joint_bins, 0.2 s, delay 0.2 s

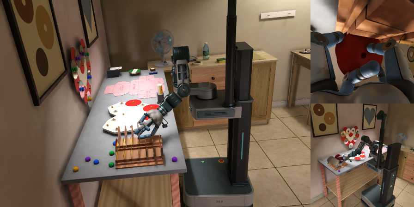R joints 7 -99 41 111 51 -7 3, 472 443 74, 76 42 -50, -8 82 56, 113, tips 0 -66 157, 28 0 157, 0 66 158, 24 0 98. Torso joints 577. Base. Camera 240 1659 793, 9 -91 -41, -99 -6 -9

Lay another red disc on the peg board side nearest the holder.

131 120 107 128 128 151 149 157 128 128 128 128 128 128 128 128 128 128 128 128 128 128 128 128
